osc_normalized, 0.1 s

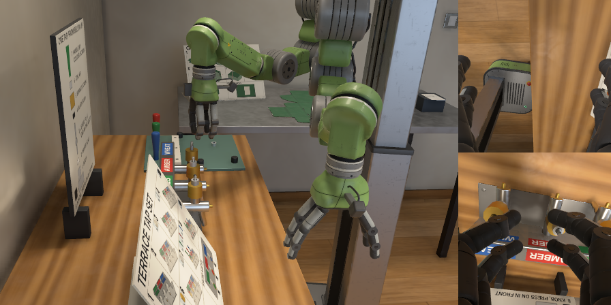R 399 146 223, 0 1 -100, -37 93 0, 26, tips 19 -21 147, 18 21 147, -18 21 146, -18 -22 146. L 115 597 188, 0 0 -100, 99 13 0, 126, tips 18 74 147, 18 -74 147, -18 -74 147, -18 74 147. Base. Camera 278 1280 648, 4 -92 -39, -100 -6 4

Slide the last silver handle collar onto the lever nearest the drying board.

[-0.003, -0.152, -0.061, 0.006, -0.003, -0.081, 0.58, 0.000, 0.000, 0.000, 0.000, 0.000, 0.000, 0.000, 0.000, 0.000, 0.000, 0.000, 0.000, 0.000, -0.002, 0.002, 0.000, 0.000, 0.000, -1.00, 0.000, 0.000, 0.000, 0.000, 0.000, 0.000, 0.000, 0.000, 0.000, 0.000, 0.000, 0.000, 0.000, 0.000, 0.000]
